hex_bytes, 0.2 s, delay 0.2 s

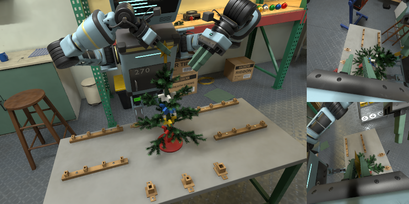R 33 234 712, 67 72 17, 24 1 -97, 15. L 118 247 573, -66 74 -14, -20 0 98, 29. Base. Camera 769, -5 56 83, 100 9 0

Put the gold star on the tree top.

8007FC805800800800FFF800800800800800800BDA800800800
